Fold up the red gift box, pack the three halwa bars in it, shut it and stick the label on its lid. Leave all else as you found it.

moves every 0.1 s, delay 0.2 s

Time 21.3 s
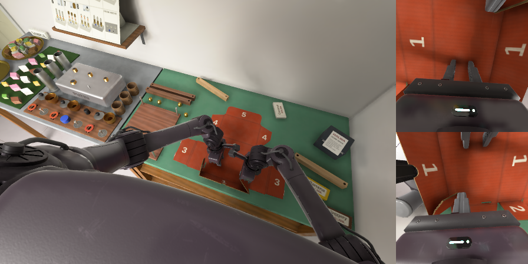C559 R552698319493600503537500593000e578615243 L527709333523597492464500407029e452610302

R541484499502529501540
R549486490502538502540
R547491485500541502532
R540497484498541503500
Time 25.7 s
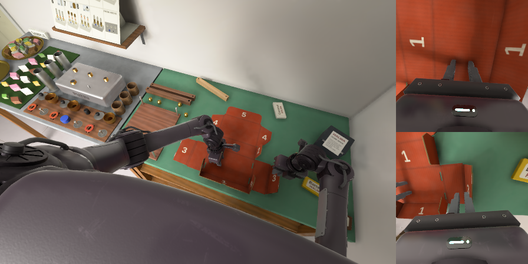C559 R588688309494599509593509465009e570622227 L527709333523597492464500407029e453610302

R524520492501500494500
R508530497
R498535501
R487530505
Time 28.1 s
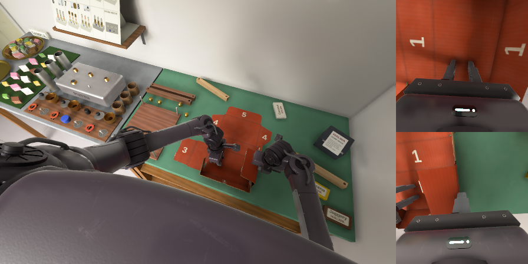C559 R572691316504599510593500464000e568622225 L527709333523597492464500407029e454610303

R532492487502500499500e507499488 L498495501
R517473491504500498500 L492481507
R504458494506500497500 L484469512500499500520
R494454497507500497500 L476466515500493501500
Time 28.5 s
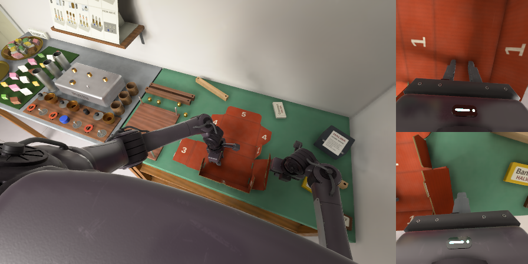C560 R584687309504599513593501464000e568622217 L524705333522597492464500407022e448609302

R488460500507500498500 L470470517500486503500
R478474506505500499500 L464478518500476505500
R467488512502500501500 L461485518500468507500
R455499516501500503500 L461490516500465507500
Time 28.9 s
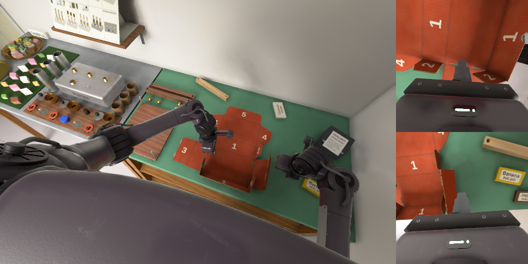C560 R580671310507597523593502464000e561623215 L513692342519598497485499401013e438608303

R448503519502500503500 L462493514499465507500
R447505519502500503500 L465499509497464505500
R449507518501500503500 L469504505495464502500
R460514514501500503500 L471507502494464501500
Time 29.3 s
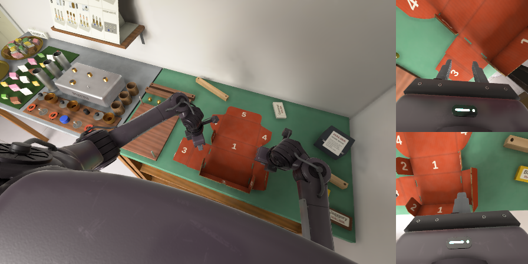C560 R559671318503597525593506465000e563623218 L497689348510599503538498408050e431609299

R473524509 L472507503494464501500
R484539505e523494515 L473507502495465501500
R491551503500500500500 L475509501495467501500
R494556502 L482516500496476501500
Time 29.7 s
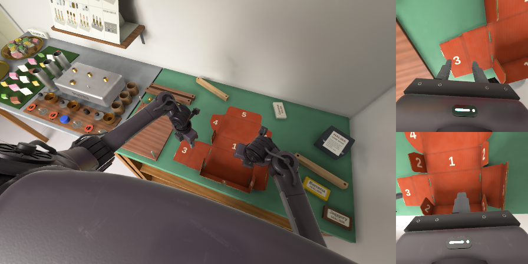C560 R545682323501597525593508464000e570622225 L484693349509600499581492442050e428611295

R493553502 L490523500498486500500
R495543502501500500500 L495528499499493500500
R496531500 L498528499
R497521497 L500522499
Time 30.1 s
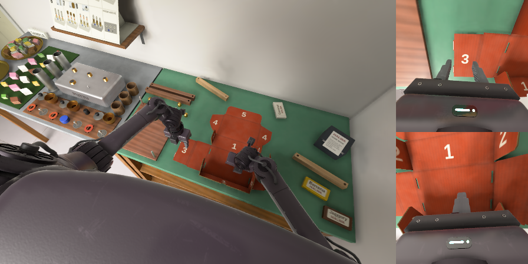C560 R542705325502597525593507464000e571620232 L478702349509600496593490465050e428612292

R499513495 L501515499
R499512494 L501508499
L501502501
hold
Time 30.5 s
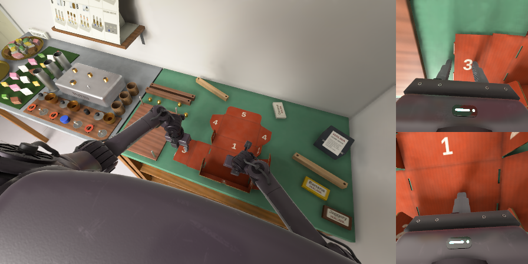C559 R542709326502596527593508464000e571620235 L478709351508600497593491465050e430613295

hold
L506502499
L511501497
R499512494498499500500 L514501496
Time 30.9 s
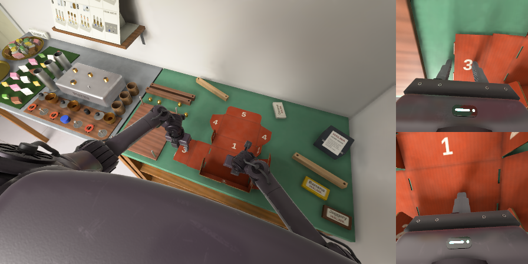C559 R542709326502596527593508464000e571620235 L479709351507600497593492465051e431613295

L512499496
L510496496
L510491496
L512485496
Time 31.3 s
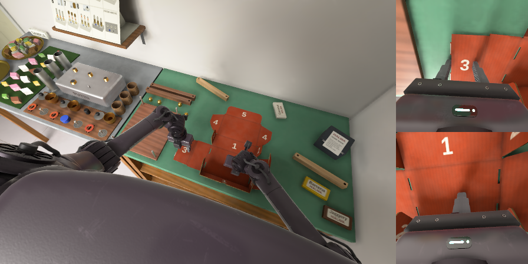C560 R543709326503596526593507464000e572620234 L481709350507600497593493465052e432613294

L514481495
L518478493
L522478492499501496500
L528479489498501493500
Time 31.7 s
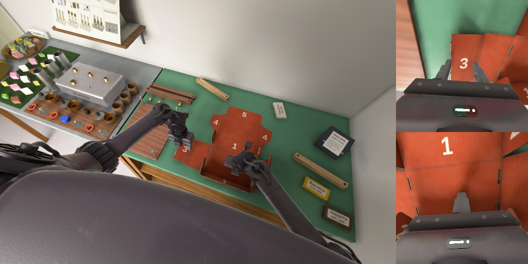C559 R543709326503596526593507464000e572620234 L483701349506600497594493465052e432613293

L535480487496501489500
L540486485495501487500
L542496484495501486500
L539508485495501486500
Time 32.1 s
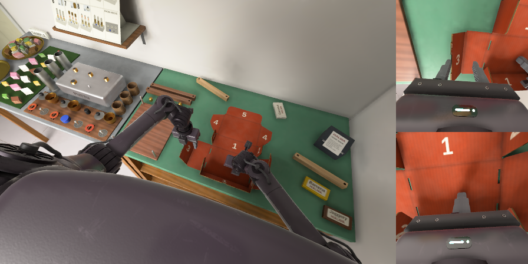C559 R543709326503596527593507464000e572620236 L494692346515599494593484466051e435614293

L533518487496501488500
L522522492497500492500
L515516494
L503501498501500500500
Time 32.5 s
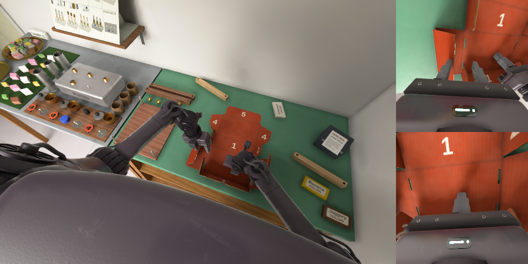C559 R541709326502596527593508465000e571620235 L507697340530595488589468467050e439616291

L492487502502500504460
L482476507503500508460
L473473510505500510460e488495507
L463481514507500510460
